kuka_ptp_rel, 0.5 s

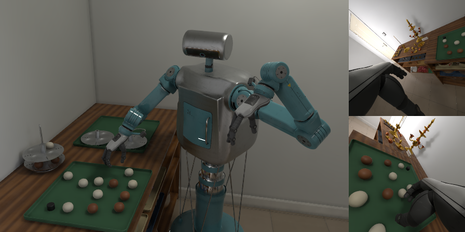R joints 46 23 -48 111 14 -96 55, 519 -121 90, 0 0 -100, 100 -9 0, 46, tips 15 17 124, 21 77 125, 4 77 125. L joints 23 82 38 119 91 -107 25, 358 440 402, 0 0 -100, -100 0 0, 96, tips 15 12 123, 21 -106 124, 4 -106 125. Torso joints 280. Base. Camera 1117 1003 841, -59 -71 -38, -77 63 2

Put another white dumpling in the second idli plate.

R: PTP_REL {A1 0.17, A2 -11.00, A3 -8.69, A4 -3.83, A5 -6.61, A6 -1.44, A7 3.79}
R: GRIP(46.1)
L: PTP_REL {A1 -0.02, A2 0.08, A3 -0.07, A4 0.08, A5 0.03, A6 0.09, A7 0.11}
